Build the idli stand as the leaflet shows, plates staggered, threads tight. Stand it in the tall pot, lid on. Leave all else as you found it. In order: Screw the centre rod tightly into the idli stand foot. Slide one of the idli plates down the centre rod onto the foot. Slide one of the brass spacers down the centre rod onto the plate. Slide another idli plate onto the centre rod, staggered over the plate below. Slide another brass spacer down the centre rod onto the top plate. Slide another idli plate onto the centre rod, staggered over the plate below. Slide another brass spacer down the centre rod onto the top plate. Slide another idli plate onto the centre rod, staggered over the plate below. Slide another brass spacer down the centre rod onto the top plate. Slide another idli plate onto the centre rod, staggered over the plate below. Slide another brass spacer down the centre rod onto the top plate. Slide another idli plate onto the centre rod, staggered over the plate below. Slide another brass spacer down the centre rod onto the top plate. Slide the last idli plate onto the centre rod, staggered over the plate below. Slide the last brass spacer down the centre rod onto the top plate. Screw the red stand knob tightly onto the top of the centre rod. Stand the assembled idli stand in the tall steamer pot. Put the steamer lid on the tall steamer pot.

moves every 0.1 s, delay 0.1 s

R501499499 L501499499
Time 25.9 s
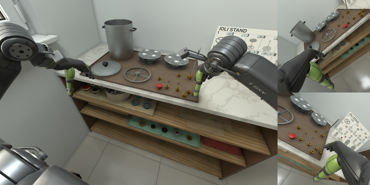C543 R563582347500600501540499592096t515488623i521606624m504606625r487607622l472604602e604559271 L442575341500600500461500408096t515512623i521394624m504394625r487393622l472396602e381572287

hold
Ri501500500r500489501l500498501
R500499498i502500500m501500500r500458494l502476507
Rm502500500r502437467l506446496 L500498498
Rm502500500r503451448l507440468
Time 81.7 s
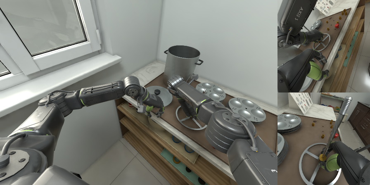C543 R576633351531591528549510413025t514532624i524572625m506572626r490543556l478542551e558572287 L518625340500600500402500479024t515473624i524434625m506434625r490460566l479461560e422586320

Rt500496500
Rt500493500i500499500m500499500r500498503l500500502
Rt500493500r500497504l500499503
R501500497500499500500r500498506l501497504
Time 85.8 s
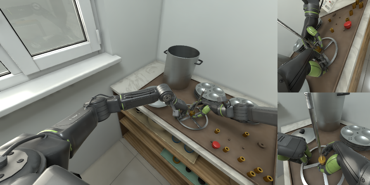C543 R577633351438578503511504599037t515521624i524573625m506573626r490540566l479539559e606548267 L553641348500600500402500479002t515461625i524444625m506444625r490460566l478461559e457593323

Lt505466480i495520490m498518489r500500497
Lt504472484i495513493m498515491r500500497l501500497
Lt503471483r500500497
R498499500 Lr500500497l500500498
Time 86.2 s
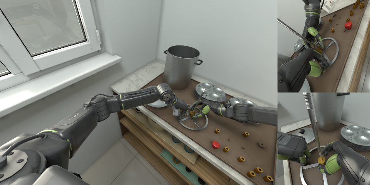C543 R577633351438578503511504599037t515521624i524573625m506573626r490540566l479539559e606548267 L553640348500600501402500479000t516456622i526450624m508448624r490460562l479461556e457593323

R498499501 Lt504470482m497515491r500499497l500500498
hold
Rt500502500 Lr500499498l500499498
hold
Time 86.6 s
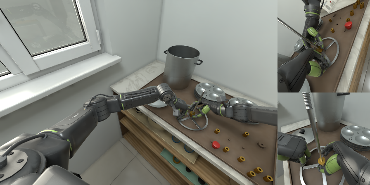C543 R576633352438578503511504599039t515519624i524573625m506573626r490540566l479539559e606548268 L553640348500600501402500478000t515456622i527451623m506448624r490460558l479461553e457593323

R499499499t500503500
R499500497t500501500i500495500m500495500 Lt505470482r499499499l500499499
R500500493
R501500492500499500500i500495500m500494500
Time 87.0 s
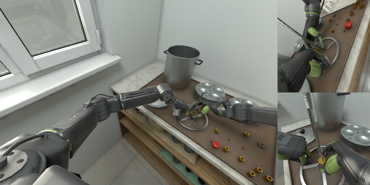C543 R576634351438578503511504599035t515520624i524570625m506570626r490540566l479539559e606548267 L553640348500600500402501479000t515456622i526451623m506448624r490459557l478459552e457593323

Rt500499500i500495500m500494500 Lr500498499l500499499
Ri500495500m500494500
Ri500495500m500499500
Rt500504500i500498500m500498499
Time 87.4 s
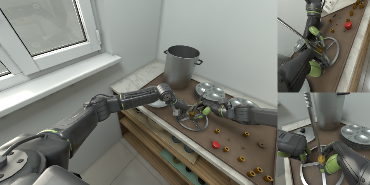C543 R577634350438578503510504599030t515519624i524565626m506564626r490540566l479539559e607548266 L553640348500600501402500479000t515456622i526451623m506448624r490457556l478458551e457593323

Rt501516497i499494498m500493497r500500498l500500499
R499499498500505500500t502528492i498488495m499487494r500500497l500500497
R499499497500516500500t504536485i497482492m499482491r500500497
R498499497501526500500t504534486r500500497l501500497
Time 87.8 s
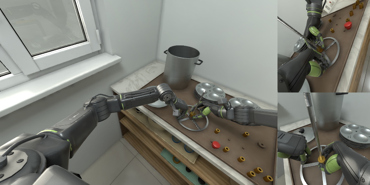C543 R577634349438578507516504599021t514526623i523562625m506562625r490540564l479539557e608548265 L553640348500600501402501479000t515456622i526452623m506448624r490457556l478458551e457593323

R497500495500530499500t505535486i498482493m499481491r500500497
R496500495499531499500r500500497l501501498e521543472 Le502502499
R496500496499531500500i497481493m500481491r500500497l500500498 Le501498501
R496500497500531500500
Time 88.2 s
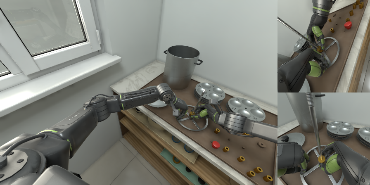C543 R577634349448579533558504581020t513527623i525562625m504561625r490540560l479540554e618558254 L553640348500600501402500479000t515456622i526452623m506448624r490457556l478458551e457593323

R496500498500530500500t506534486r500501497l500500498
R496499499501523500500
R497499500501511500500
Rt507534486m498480490r499501499l500501499
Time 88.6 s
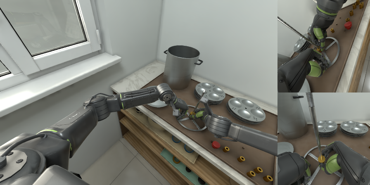C543 R577634348464579550584504554020t513527623i523562625m507562625r490541557l479540552e617569254 L554640348500600501402500479000t515456622i526452623m506448624r490457556l478458551e457592323

hold
hold
Rt504520494i499489496m500488495
Rt501502500i500499500m501499500
Rt500498500i500502500m500502500
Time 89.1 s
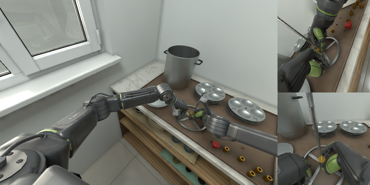C543 R577634349464579550584504553020t513527623i523562625m506562625r490541557l478541551e616569254 L553640348500600501402500479000t515456622i526452623m506448624r490457556l478458551e457592324

Rt500496500i499504500m500504500
Rt500493500i500509500m500510500r500500502l500500502
Rt501494501i500509500m500510500r500500504l500499504
Rt502498501i500505500m500506500r500499503l500499502
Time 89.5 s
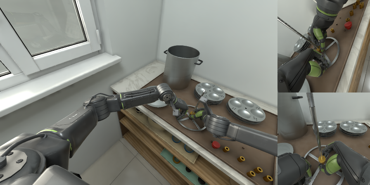C543 R577634349464579550584504553030t513522624i523567626m507568626r490541557l478541552e616569255 L553640348500600501402500479000t515456622i526452623m506448624r490457556l478458551e457592323

Rt501501501i500501500m500501500r500499506l501499505
Rt501502500
Rr500500504l501500504
R499499499500497500500m500499500r500500502
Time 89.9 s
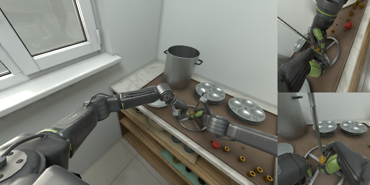C543 R577634349464579551584504553038t514520625i523572626m507573626r490540564l479539558e616569255 L554640348500600501402501479000t515456622i526452623m506448624r490457556l478458551e457592323

R500499500500490500500
R502500501500480500500r500500501
R502500502499470500500
R501499502499465500500
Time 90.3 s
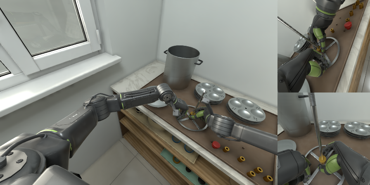C543 R577634349457579544575504566036t515521624i523572626m507572626r490540566l479539559e618567252 L554640348500600501402501479000t515456622i526452623m506448624r490457556l478458551e457592323

R500498502501470501500
R501497503501477501500
R502497503501480500500e472458533
R502494504502481500500e476477526
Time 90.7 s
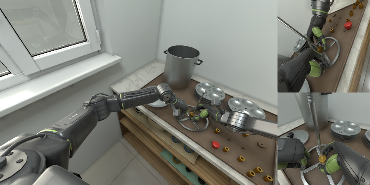C543 R576635349441578520538505592036t515521624i523572626m507572626r490540566l479539559e615553258 L553640348500600501402500479000t515456622i526452623m506448624r490457556l478458551e457592324

R499498501500482500500e484495516
R499500499499485500500t500501500
R499500498499492500500
R499499499
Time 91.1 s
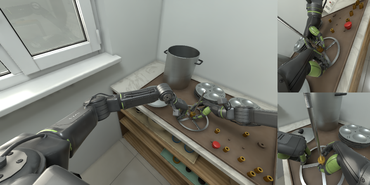C543 R577634349438578505513504599037t515521624i523572626m507572626r490540566l479539559e607547266 L554640348500600501402501479000t515456622i526452623m506448624r490457556l478458551e457592323

hold
R499499499500500500500
hold
Rt500505500i500494500m500495500
R499499497m500494500
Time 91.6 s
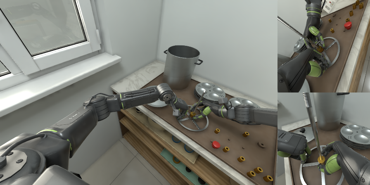C543 R577633349438578503510504599036t515521624i523572626m507572626r490540566l479539559e607547266 L554640348500600501402501479000t515456622i526452623m506448624r490457556l478458551e457592323

R499499495t500501500i500494500m500494500
R499499496t500498500i500494500m500494500
Ri500496500m500494500
Rt501509498i500495498m500496498r500500499
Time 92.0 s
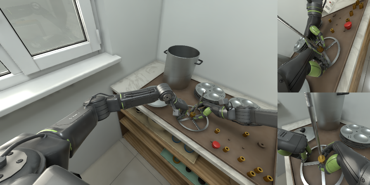C543 R577634348438579503511504599027t515523624i524565626m507565626r490540566l479539559e608547266 L554640348500600501402501479000t515456622i526452623m506448624r490457556l478458551e457592323

Rt502523494i499490496m499491495r500500497l500500498
Rt503534487i498484494m499486492
R499498499500501499500t504536485i497482493m499483492r500500497l501500497
R499499498501510499500t504536485i497481493m499482492r500500497
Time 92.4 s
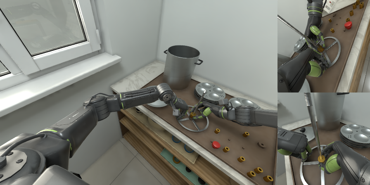C543 R577634348438579503511504599020t515528624i524563625m506563625r490540563l479539558e608547265 L553640348500600501402501479000t514456622i526453623m506447624r490457556l478458551e457592323

R498499497501521500500l501501498
R497500495500528500500m499482491r500500497l500500498
R497500495499530500500l500500498
R497500495499531500500t507535485r500501497l500500498
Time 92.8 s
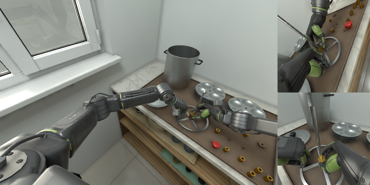C543 R577633348443579524543504590020t513529624i524563625m506563625r490540560l479540555e615551257 L553640348500600501402500479000t514456622i526453623m506448624r490457556l478458551e457592324

R497500497500532500500e502534493
R496500498501531500500i496480492r500501498l500501498
R496499499501527500500
R496499500500517500500
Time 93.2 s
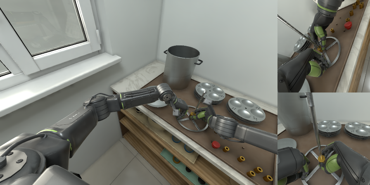C543 R577634347460579547579504561020t514528624i523563625m506563625r490541557l478541552e618566252 L553640348500600501402500479000t514456622i526453623m506448624r490457556l478458551e457592324

Rr500501499l500501499
hold
R499499500
Rt506529489i498484494m499485493r500501499
Rt502512497i499494498m500494498r500501500
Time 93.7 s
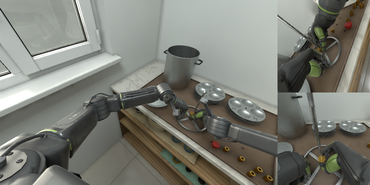C543 R577634347464579550584504554020t513528624i523563625m506563625r490542556l478542551e616568254 L553640348500600501402500479000t514456622i526453623m506448624r490457556l478458551e457592324

Rt500499500i500501500m500501500r500499500
Rt500497500i500503500m500503500
Rt500496500i500504500m500505500
Rt501494500i500508500m500508500r500500503l500499501
Rt502495500i501506500r500499504l501498505
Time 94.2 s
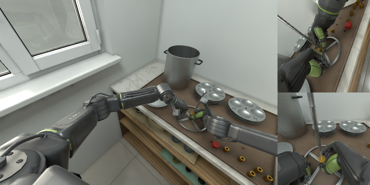C543 R577633347464579550584504553029t513524624i523568625m506568625r490541556l478542551e616568254 L553640348500600501402501479000t514456622i526453623m506448624r490457556l478458551e457592324

Rt502498501m500503500r500499507l500499504
Rl501498504
Rr500500504l501498503
Rl501499503
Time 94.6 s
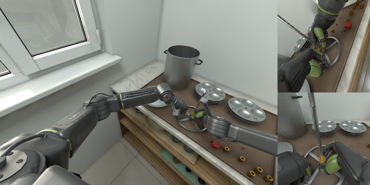C543 R577634347464579550584504553037t515521625i524573625m506572625r491540563l479539556e616568254 L554640348500600501402501479000t514456622i526453623m506448624r490457556l478458551e457592324

R500499500500494500500r500500502
R501500501500485500500
R502500501500474500500l500501501
R501500501500465500500
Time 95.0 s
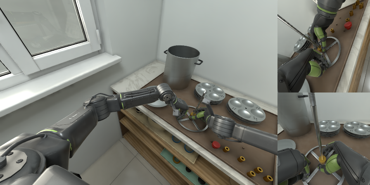C543 R577634348457579543575504566036t515521625i524573625m506572625r491540566l479539559e618567253 L554640348500600501402501479000t514456622i526453623m506448624r490457556l478458551e457592324

R501499502500465501500l500500501
R501498503501471501500
R502495505502475500500
R502495504501478500500e472470531
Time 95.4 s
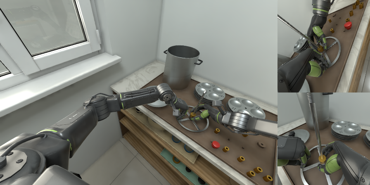C543 R576635348441578519535504594036t515521625i524573625m506572625r491540566l479539560e616554256 L553640348500600501402500479000t514456622i526453623m506448624r490457556l478458551e457592324

R500496502500481500500e482492519
R499500498499486500500e491505511
hold
hold
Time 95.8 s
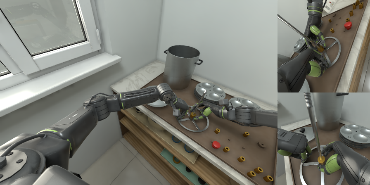C543 R577633348438579504511504599037t515521625i524573625m506572625r491540566l479539560e608547265 L554640348500600501402501479000t514456622i526453623m506448624r490457556l478458551e457592323

R498499499500500500500
hold
R499499499t500507500i500495500m500495500
R499499497500500499500
R499499496t500506500i500495500m500495500
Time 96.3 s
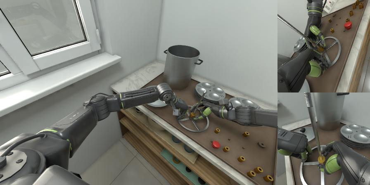C543 R577633348438579503511504599034t515522625i524571625m506571625r491540566l479539560e608547265 L554640348500600501402501479000t514456622i526453623m506448624r490457556l478458551e457592324

R499499497t500506500i500495500m500495500
Rt500506500i500495500m500495500
Rt500510497i499495498m500496498l500500499
Rt502524491i498489496m500490495r499500498l500500498
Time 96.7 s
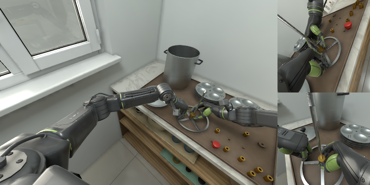C543 R577633347439579504511504599023t515528625i524566626m506566626r491540566l479539560e609546265 L554640348500600501402501479000t514456622i526453623m506448624r490457556l478458551e457592324

Rt504537483i497482494m499484492r500500497l501500497
R499498499500503500500t505537482i497481493m499482492r500500497
R499499498500514500500t505537482i497480493m499481492r500500497l501501497
R499499497500524500500r500500497
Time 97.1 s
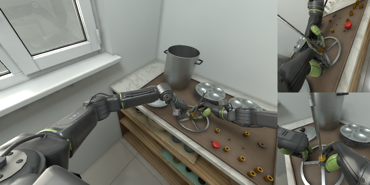C543 R577633347439579506515504599020t514531624i523566625m506565625r490540563l479539557e609546264 L554640348501600501402501479000t514456622i526453623m506447624r490457556l478458551e457592323

R498500495499529500500r500500497l500500498
R497501495499531500500m500480491r500500497l500500498
R498500495499532500500
R498500496500532500500t508536483r500501498l500501498
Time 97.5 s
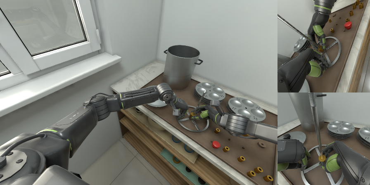C543 R576633347447579532556504583020t513531624i523566625m506566625r490540559l479540554e619557252 L553640348500600501402501479000t514456622i526453623m506447624r490457556l478458551e457592324

R497499498500530499500
R497499498500524499500
R498499499500513500500r499501499l500501499
R499499499500504500500
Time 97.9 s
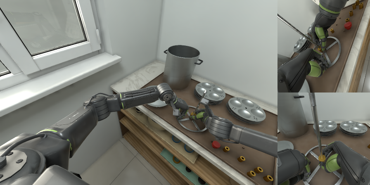C543 R576633346464579550584504554020t514531624i523566625m507566625r491541558l479540552e617568253 L554640348501600501402501479000t514456622i526453623m506447624r490457556l478458551e457592324

hold
Rr500501499l500501499
Rt505525491i499487496m499487495
Rt501506498i500497499m500497499r500500501l500499500
Rt500498500i500502500m500501500r500499501l500499501
Rt500497500i499504500m500504500
